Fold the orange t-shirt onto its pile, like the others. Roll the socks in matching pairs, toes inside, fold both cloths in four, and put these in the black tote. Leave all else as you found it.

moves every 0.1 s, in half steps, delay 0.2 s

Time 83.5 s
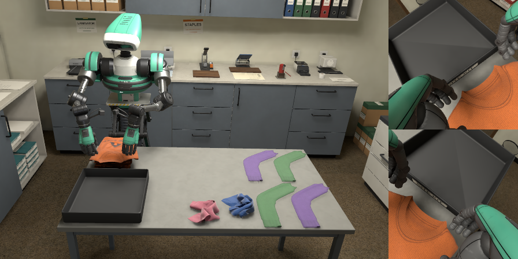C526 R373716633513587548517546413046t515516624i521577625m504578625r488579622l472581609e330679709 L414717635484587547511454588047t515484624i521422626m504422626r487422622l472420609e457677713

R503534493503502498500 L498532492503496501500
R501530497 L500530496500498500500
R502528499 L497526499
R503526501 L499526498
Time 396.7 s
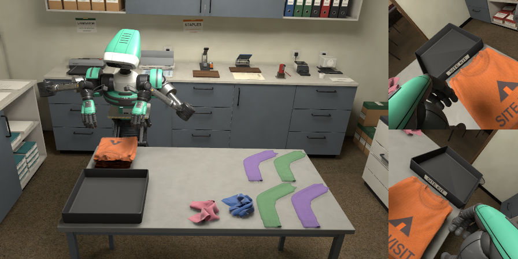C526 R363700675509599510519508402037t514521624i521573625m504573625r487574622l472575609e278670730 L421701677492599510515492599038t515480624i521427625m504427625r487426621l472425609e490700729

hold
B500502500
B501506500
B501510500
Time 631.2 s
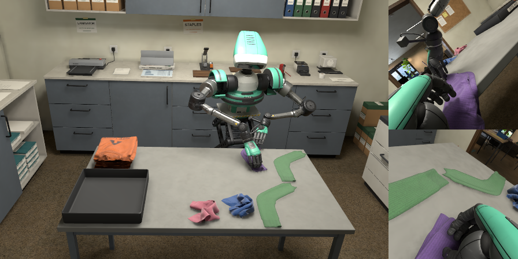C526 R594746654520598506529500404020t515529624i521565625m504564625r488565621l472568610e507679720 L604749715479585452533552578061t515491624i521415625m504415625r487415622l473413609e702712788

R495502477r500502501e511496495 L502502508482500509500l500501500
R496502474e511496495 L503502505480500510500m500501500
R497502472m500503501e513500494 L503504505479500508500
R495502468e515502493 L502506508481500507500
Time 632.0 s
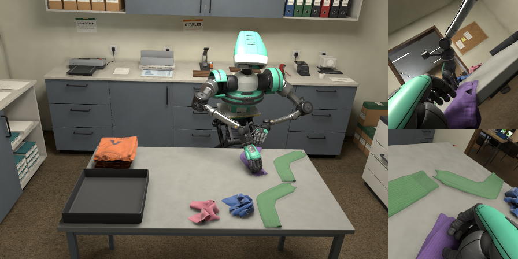C526 R592746644520598506529500404021t515529624i521565625m504565625r487566622l472568610e511679718 L605750717471566431526575561059t515490624i521416625m504416625r487416622l473414609e701718799

R496502474 L501504502489500505500
R498502485r500500501
L500500500
hold
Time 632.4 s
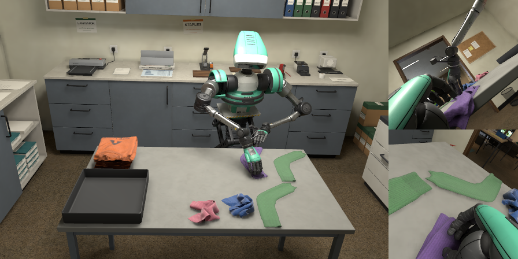C526 R591746638520598506529500404020t515529624i521565625m504565625r487566621l472568610e515680716 L605750718468558425522582553058t515490624i521417625m504416625r487416622l473414609e700720802

hold
hold
Rr501501500
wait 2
Rm501501501
L500500500498500501500
R500498500r499501500 L504504500492500502500
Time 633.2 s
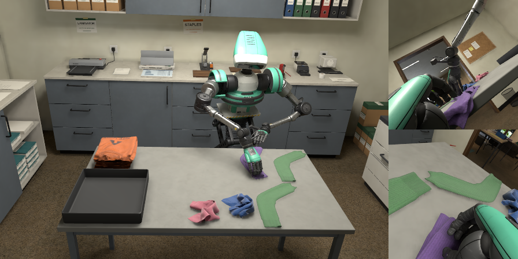C526 R591746637520598506529500404021t515529624i521565625m504565625r488565622l472568610e516680716 L605750718468558425522582553058t515490624i521417625m504416625r487416622l473414609e700720802

R498490501m500502501 L510510501487502506500
R498482501 L513516502479502508500
R499476503m499500500 L514520503476502510500
R499476506r500499500 L509518504474504511500
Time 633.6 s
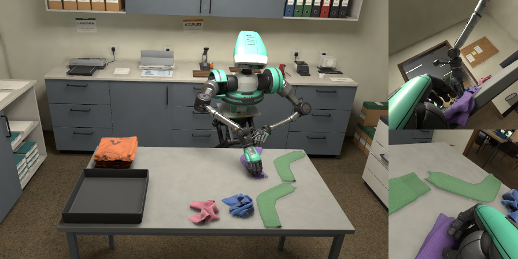C526 R591745637520598506529500404021t515529624i521565625m505566626r487566622l472568610e515680716 L607751718466551421520586547058t515490624i521417625m504416625r487416622l473414609e700720803

R495478508m500499499 L508512502472504512500
R488480512496494500500m500499499 L501506497478502511500
R482480516491486501500 L498504492485500507500t500501500i500499500m500499500r500499500l500499500
R470478523490482499500 L492502484489500505500
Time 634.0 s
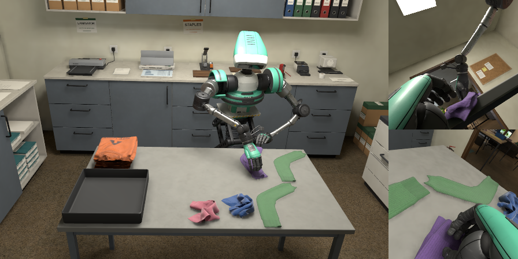C526 R590740639520598506530500405021t515529624i521565625m504565625r487565622l472568610e513678717 L608754718460532414513595529058t515490624i521417625m504416625r487416622l473414609e698723802

R461480531490482499500e443486526 L489500478489500505500t500502500i500498500l500499500
R455482537490484499500 L488500477489500505500i500499500r500499500
R454486540491482501500 L490500476490500504500i500499500m500499500r500498500l500499500
R456488539491482501500 L492500479490500504500
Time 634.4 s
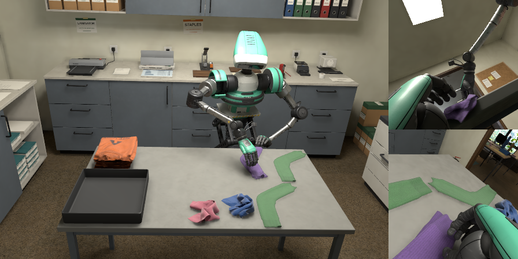C526 R583736644519598500541492409020t515529624i521565625m504565625r487565622l472568610e503676721 L606754714459522412509598520060t515491624i521416625m504416625r487415622l473413609e693726798

R459492540489482502500 L494500487491500505500t500499500i500501500m500500501r500501500l500501500
R464496541488482500500 L498498497493500504500m500501500l500501500
R470500542489482497500 L499494503t500497500i500503500m500503500r500502500l500502500
R471502544489482497500 L502492503t500496500i500502500m500501500r500502500l500502500
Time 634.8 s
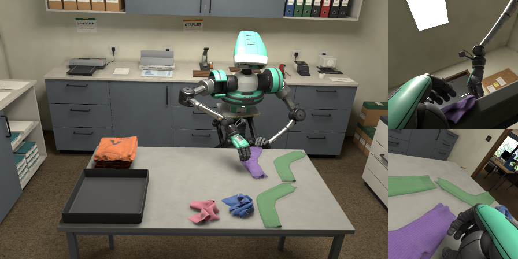C526 R574734653519598495553485416020t515529624i521565625m504565625r487565622l472568610e491675729 L605754711458514410506599513061t515491624i521416625m504415626r487415622l473413609e689729794

R472504546489482497500 L503490505t501490500i500505500m500502500r500504500l500504500
R475504543490482499500 L503488505t500499500i500501500m500501500r500504500
R479504543490482499500 L501488506t500492500i500505500m500504500r500507500l500506500
R485504540489482497500 L500490504502500499500t500501500i500502500m500502500r500502500l500501500
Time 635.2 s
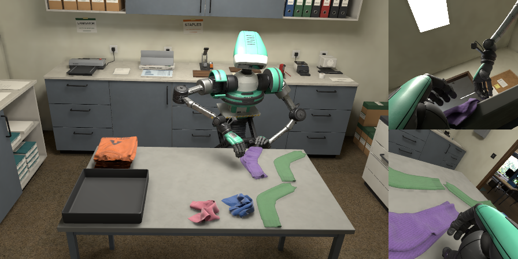C526 R568735662522597489563477426020t515529624i521565625m504565625r487565622l472568610e481676739 L605752711458514410506599512051t515484624i521420625m504417625r487418622l473417609e689728794

R488506538489484497500 L501492502505500497500t500498500r500504500l500503500
R491506536492488498500 L500492500507500496500t501489498i500506499m500504499r500504500l500504500
R493506535493488497500 L502490499510500496500t500497500i500505500m500505500l500504500e514486501
R495506534495488496500 L502492499511500495500m500505500
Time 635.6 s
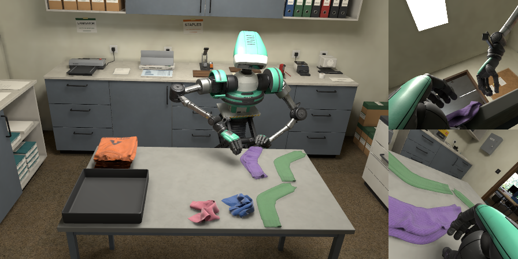C526 R565736671525595483572470437020t515529624i521565625m504565625r487565622l472568610e475677748 L605750712458517411508598516044t515481624i521423625m504420625r487424622l473421609e692727796

R495506531495490496500 L499492498511500495500t499501501i500503501m500504501r500503500l500503500
R496506528493490497500 L497492499511500495500m500505500
R498504527493490497500 L499494498510500494500t500494499i500503499m500501499r500505500l500505500
R499504522496492498500 L499496498507500496500t500499500i500502500m500502500r500502500l500501500
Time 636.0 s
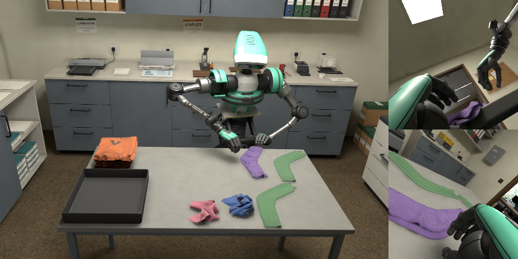C526 R564737677529594481575466444020t515529624i521565625m504565625r487565622l472568610e472677752 L605749712459525412510597523037t515479624i521428626m504426626r487427622l473425609e694725796

R498502513496494498500 L499496498505500497500t500496499i500504499r500505500l500505500
R499502506 Lt501490498i500507499m500504500r500504500l500505500
Lt500501500i500501500m500501500r500500499l500501500
Li500497501m500501500r500497500l500497500
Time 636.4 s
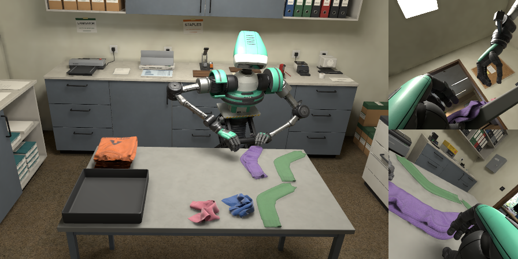C526 R564737681531593479578462449020t515529624i521565625m504565625r487565622l472568610e471677756 L605748711460531414513595528029t515475624i521432625m504428625r487432622l472429610e696724797

hold
hold
Lr500499500
Lt500499501i500501500m500501500r500501500l500501500
L500498500504500500500t500496500i500503500r500506500l500507500
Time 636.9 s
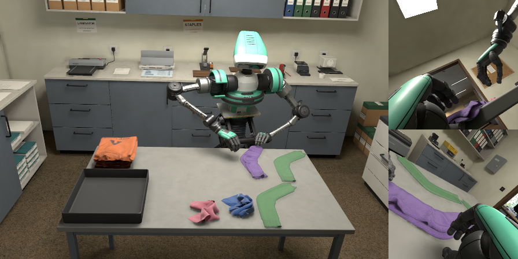C526 R564737681531593479577462449020t515529624i521565625m504565625r487565622l472568610e471677756 L605748711460531414513595528031t515476624i521431626m504430625r487430622l472428610e696723797

L500498500510500496500t500498500m500502500r500503500l500502500
L499498498515500493500t500496499i500503499r500505500l500505500
L499498498518500491500t501490497i500506498m500503499r500504500l500504500
L499500498520500490500t500496500i500503500m500505500r500502500l500502500
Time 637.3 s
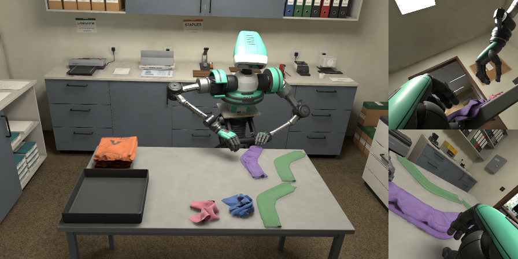C526 R564737681531593479577462449020t515529624i521565625m504565625r487565622l472568610e471677756 L605748711461537416516593534026t515474624i521434625m504432625r487434622l472432610e697722798

L499500498518500491500t500496500i500502500m500502500r500502500l500502500
L499498498515500493500t499504502i500499501
L500498500511500495500t500501500i500501500m500501500r500502500l500502500
Lt501490497i500506499m500504499r500504500l500504500
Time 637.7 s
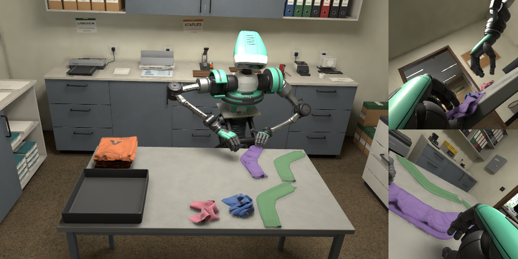C526 R564737681531593479577462449020t515529624i521565625m504565625r487565622l472568610e471677756 L605749711463549421521587545017t515468624i521437625m504435625r487437622l472435610e698721799

Lt500499500i500501500m500502500r500499500l500499500
Lt500497500i500501500r500502500l500502500
Lt500492498i500504499m500502499r500502500l500502500
Lt500501500i500501500m500501500r500501500l500501500
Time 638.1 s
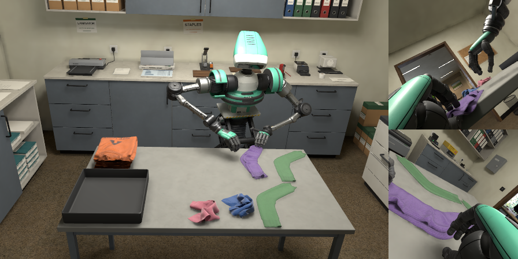C526 R564737681531593479577462449020t515529624i521565625m504565625r487565622l472568610e471677756 L605749711464553423522585548013t515466623i521439625m504437625r487439622l472437610e699720799

Lt499503502m500502501r500499500
Lt500503501m500499500r500502500l500502500
Lt500494498i500502499m500501499r500503500
Lt500501500i500499500m500501500r500499500l501499500
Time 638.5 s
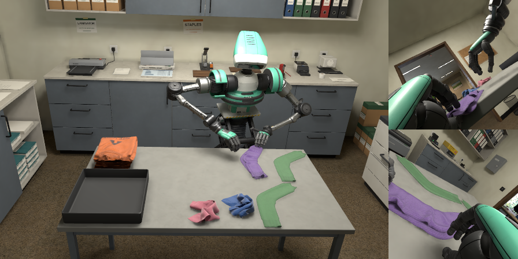C526 R564737681531593479577462449020t515529624i521565625m504565625r487565622l472568610e471677756 L605749711464553423522585548011t515466624i521441625m504439625r487440622l472438610e699720799

Lt500501501i500501501m500502501r500499500l501499500
Lt500501501i500499501m500499501r500501500l500501500
Lt501489497i500505499m500502499r500503500l500503500
Lt500498499i500502499m500502499
Lt500494498i500504499m500503499r500504500l500503500
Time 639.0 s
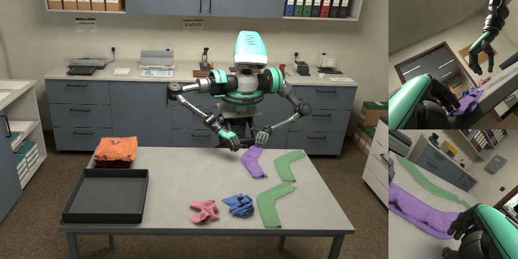C526 R564737681531593479577462449020t515529624i521565625m504565625r487565622l472568610e471677756 L605749711464553423522585548009t515464624i521441625m504440625r487441622l473439610e699720799

Lt500505502i500500501m500501501r500500499l500500499
Lt500496499i499503499m500501500r500501500l500501499
Lt502486495i499508497m500503499r500501500l500501500
Lt500498501i500504500m500505500r500502500l500502500
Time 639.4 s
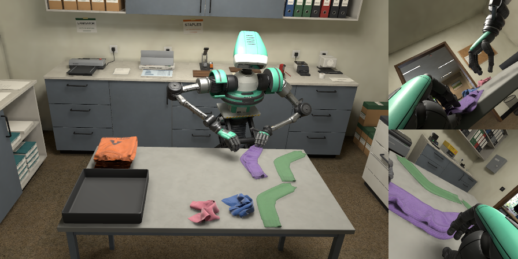C526 R564737681531593479577462449020t515529624i521565625m504565625r487565622l472568610e471677756 L605749711464553423522585548004t515461623i521443625m504442625r487445621l473443609e699720799

Lt500505502i500498501m500504501r500506500l500504500
Lm500504500l500505500
Lm500506500r500506500l500505500
Ll500505500
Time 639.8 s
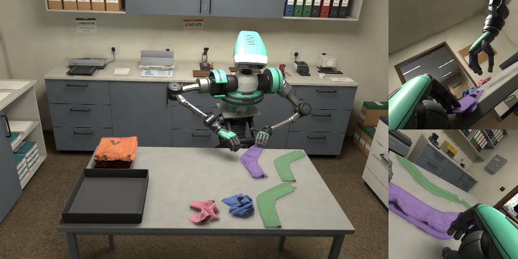C526 R564737681531593479577462449020t515529624i521565625m504565625r487565622l472568610e471677756 L605749711464553423522585548004t515463625i521442626m504446626r487449622l472447609e699720799

Lm500505500
Lt500490497i500506498m500502498r500500499l501500500
Lt502478492i500512496m501505497
Lt503469486i499516493m501508495l500499500
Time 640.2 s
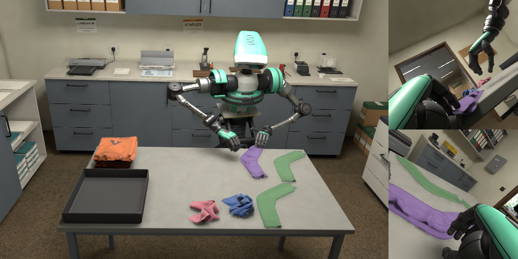C526 R564737681531593479577462449020t515529624i521565625m504565625r487565622l472568610e471677756 L605749711464553423522585548004t515464625i521442626m504450626r487452622l472451609e699720799

Lt504470486i499515494
L500498500502500499500
L499494498507500496500
L498488497513500494500i499516493m501510495l500501500
L497482495521500492500r500501500
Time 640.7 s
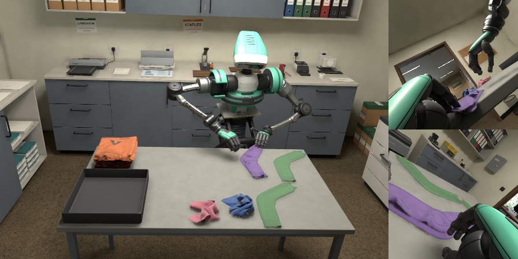C526 R564737681531593479577462449020t515529624i521565625m504565625r487565622l472568610e471677756 L605749711465554424523584549000t516459624i521444625m504448626r487452621l472450609e699720799

L497478495528500488500
L496478493529500487500
L496480493529502487500
L494484494529502487500
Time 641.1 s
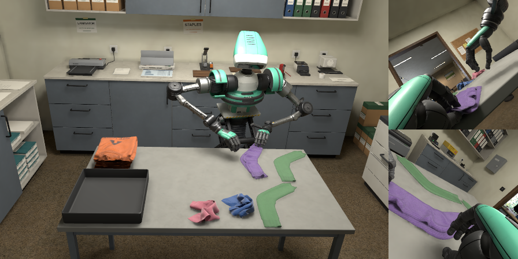C526 R564737681531593479577462449020t515529624i521565625m504565625r487565622l472568610e471677756 L605746710469566432527575560000t516459624i521444625m504448626r487453621l472451609e701717797

L496488493531500486500
L495490491531500486500
L492488491531500486500
L494490490531500486500
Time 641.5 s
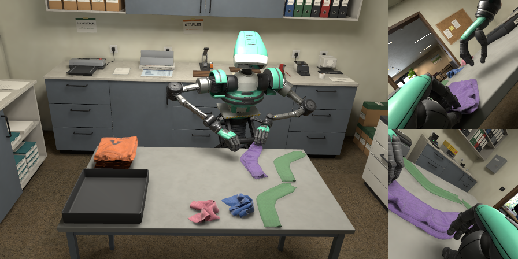C526 R564737681531593479577462449020t515529624i521565625m504565625r487565622l472568610e471677756 L604743709477584450535555576000t516459624i521445625m504448626r487453621l472451609e702709784

L494490490529500487500e489460444
L495492489529500487500
L495494489531500486500
L493494488532500487500
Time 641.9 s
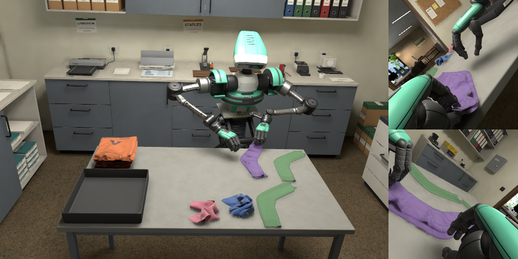C526 R564738681531593479578462449020t515529624i521565625m504565625r487565622l472568610e471677756 L603741707486594469540534585000t516459624i521445625m504448626r487453621l472451609e699701772

L493494488529500487500
L494494487529500487500
L494496487529500487500
L493498488529500487500
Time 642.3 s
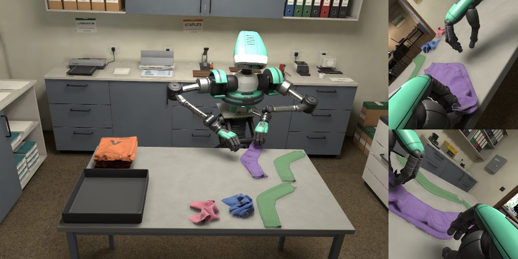C526 R564737681531593479577462449020t515529624i521565625m504565625r487565622l472568610e471677756 L602741705496600491542510590000t516459624i521445625m504449626r487453621l472451609e693695762

L493502488529500487500
L494502487529500487500
L494502487529500487500
L494504487529500487500e454482467
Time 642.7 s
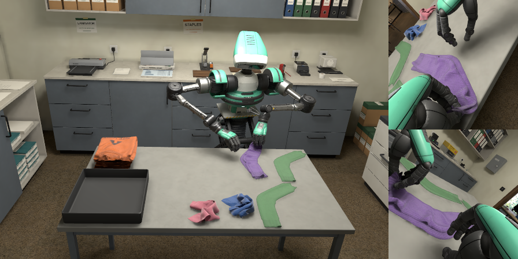C526 R564737681531593479577462449020t515529624i521565625m504565625r487565622l472568610e471677756 L601741703506599513542485590000t516459624i521445625m504449626r487453621l472451609e685691754

L494506487529500487500
L494508487529500487500
L493510488528500488500
L495512489527500486500
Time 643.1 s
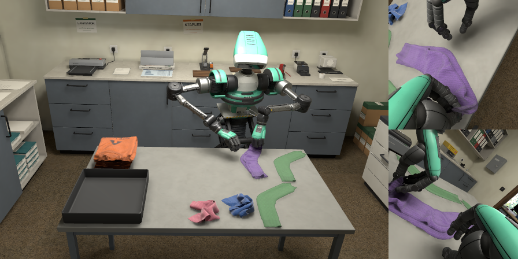C526 R564737681531593479577462449020t515529624i521565625m504565625r487565622l472568610e471677756 L601741702515593532539464585000t516459624i521445625m504449626r487453621l472451609e677689749

R501498502 L496514490527500486500
L496514493522500489500
L497510495515500493500
L499506498508500498500
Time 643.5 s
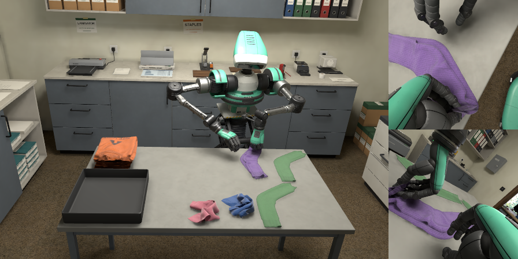C526 R564737681531593479578462449020t515529624i521565625m504565625r487565622l472568610e471677756 L600743700524583551535444575000t516459624i521445625m504449626r487453621l472451609e665688744

hold
hold
L500500500499500498500
hold
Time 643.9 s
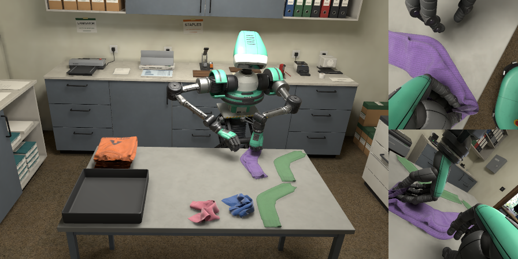C526 R564737681531593479577462449020t515529624i521565625m504565625r487565622l472568610e471677756 L599745700526578557533437570000t516459624i521445625m504449626r487453621l472451609e660688743

hold
hold
hold
L500498500487500506500
L500496500477500512500t502478490i499513495m500507496r500498501l500498500
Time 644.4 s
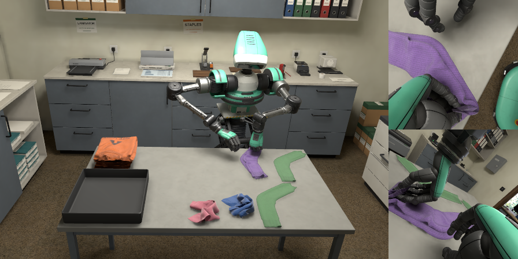C526 R564737681531593479577462449020t515529624i521565625m504565625r487565622l472568610e471677756 L599745700527578557532437571000t516459624i521445625m504449626r487453621l472451609e660688743

L501496502475500513500t500493497i499504498m500499498r500492501l500494500
L501496502477500512500t499502500i499500500m500496499r500493500l500491500
L500498500478500511500t499508501i500495500m501491500r500489500l500489500
L499498498482500509500t499506501i500498500m500495500r500495500l500494500
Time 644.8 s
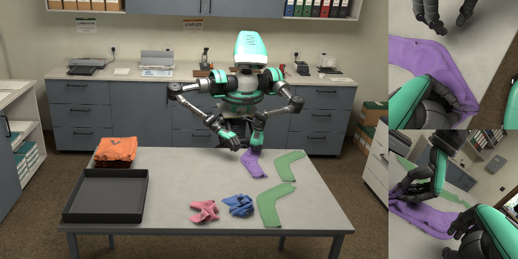C526 R564737681531593479577462449020t515529624i521565625m504565625r487565622l472568610e471677756 L599745699521586546536449578000t516459624i521444625m503448626r487450622l472449609e667689745

L499500498484500508500t500509500i500494500m500493500r500493500l500493500e522498510
L499500498485500507500t500503500i500498500m500498500r500497500l500497500
L499498498484500508500t500505500i500495500m500495500r500494500l500494500
L499498498480500510500t500502500i500498500m500498500r500497500l500497500
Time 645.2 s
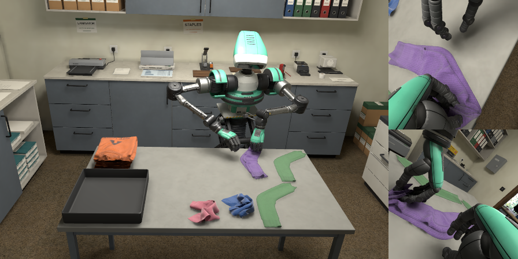C526 R564737681531593479577462449020t515529624i521565625m504565625r487565622l472568610e471677756 L599745698515593533539464584011t515466624i521441625m504440625r487441622l472439609e674690748

L498500497480500510500t500505500i500494500m500494500r500494500l500494500
L498500497484500508500t500502500i500498500m500498500r500498500l500498500
L498500497487500506500t500506500i500494500m500494500r500494500l500494500
L500500496487500506500t500502500i500498500m500498500r500498500l500498500
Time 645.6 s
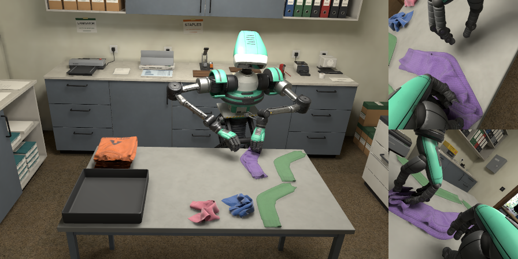C526 R564737681531593479577462449020t515529624i521565625m504565625r487565622l472568610e471677756 L598745697509598520541478588020t515471624i521436625m504436625r487435622l472433609e679691751

L497500495489500505500t500507500i500493500m500494500r500493500l500494500
L497500495489500505500
L499498498484500508500m500496500
L504494502477500512500
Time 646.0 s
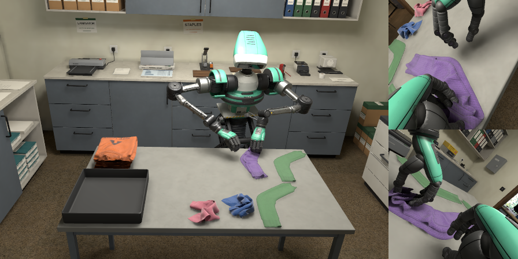C526 R564737681531593479577462449020t515529624i521565625m504565625r487565622l472568610e471677756 L598745696505599511542488590030t515475624i521431625m504431625r487430622l472428609e681692752

L504492507471500513500l500499500
L504494507471500513500t500501500i500499500m500499500r500499500l500498500
L501494506471500513500
L500494504473500514500t500502500i500498500m500498500r500498500l500498500e525520529
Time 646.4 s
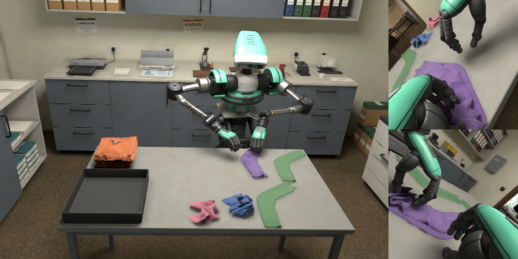C526 R564737681531593479577462449020t515529624i521565625m504565625r487565622l472568610e471677756 L598744695498600494542506590038t515479624i521427625m504427625r487426622l472425609e687695757

L502494503475500513500
L503496505474498511500t501503500i500498500m500498500r500498500l500498500
L502494503474498511500m500498500
L500494504477500512500t500499500m501500500r500502500l500502500
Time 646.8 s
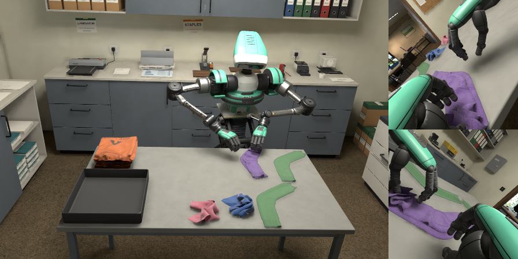C526 R564737681531593479577462449020t515529624i521565625m504565625r487565622l472568610e471677756 L598743695487595472540531586042t514481624i521425625m504425625r487424622l472422609e693702765

L503496505484500508500t500494500i500503500m500502500r500506500l500507500
L502500508489500505500t500498500i500502500r500502500l500502500
L504502507492500502500t500499500i500501500m499500500r500503500l500503500
L504502507493500504500t500492498i500504499m500503499r500503500l500503500
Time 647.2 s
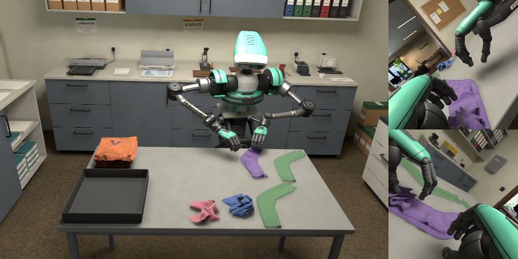C526 R564737681531593479577462449020t515529624i521565625m504565625r487565622l472568610e471677756 L598741696481589459538545581041t515481624i521424625m504424625r487426622l472424609e695706770

L502500508491500505500t500498500i500502500m500502500r500502500l500502500
L502502508491500505500t500497500i500504500m500505500r500505500l500505500
L504502507489500505500t500499501i500503501
L504502507487500506500t500497500i500504500m500505500r500505500l500505500
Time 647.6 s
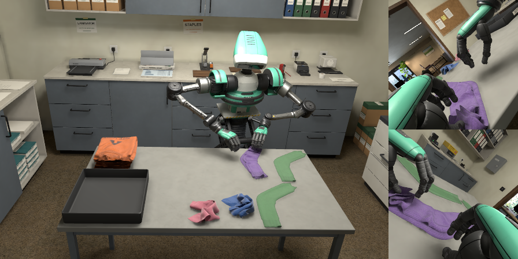C526 R564737681531593479577462449020t515529624i521565625m504565625r487565622l472568610e471677756 L598742697478585453536552577033t515475624i521428625m504427625r487430622l472428609e696709775

L504502507487500506500t500497500i500505500m500505500r500504500l501504500e505514523
L504502507487500506500t500496500i500505500m500505500r500504500e504512521
L503500505497500502500i500505500m500505500
L499500503508500498500t500496500i500504500m500504500l500502500
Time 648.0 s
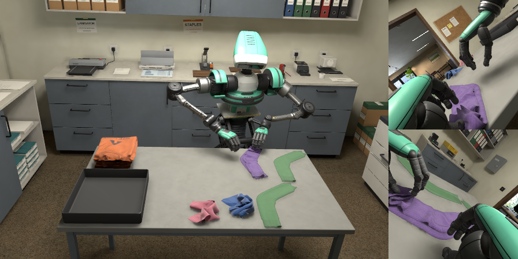C526 R564737681531593479577462449020t515529624i521565625m504565625r487565622l472568610e471677756 L599742698475580445534560572025t515473624i521433625m504434625r487436622l472434609e697712780

L499498498515500493500m500501500r500504500l500504500
L497500499518500491500t501490497i500506498m500502499r500505500l500505500
L497500499518500491500t500499500i500501500m501500500r500501500l500501500
L499498498518500491500t500495499i500503500m500502500r500503500l500503500
